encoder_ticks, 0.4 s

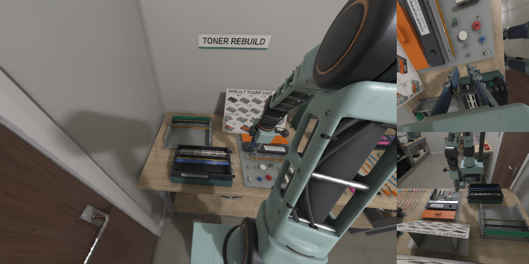R joints 10 16 -4 121 4 39 -108, 433 -95 1022, 7 1 -100, -100 0 -7, 25. Torso joints 423. Base. Camera 1 142 1562, 71 6 -70, 8 -100 0
2166,2231,1997,3426,2098,2493,819,25,423,0,0,2048

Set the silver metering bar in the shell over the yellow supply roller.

2244,2339,1948,3277,2124,2565,684,25,423,0,0,2048
